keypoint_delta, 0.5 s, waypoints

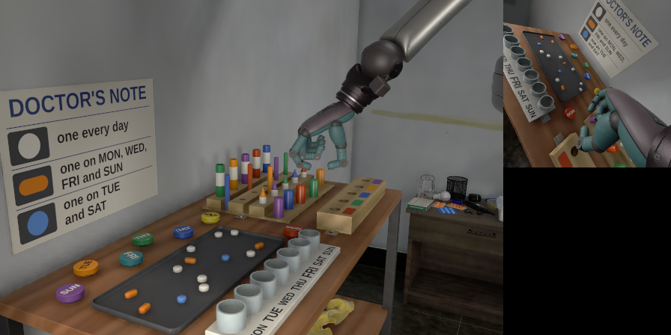R 130 232 905, 1 100 0, -100 1 -1, 18, tips 17 23 106, 17 69 108, 6 43 74, -10 40 67, -21 39 60. Base. Camera 362, 0 24 97, 100 0 0

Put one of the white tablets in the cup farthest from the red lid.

R405538391492501507508501492t500505498i501493498m500500498r500501498l500500498 B500500500
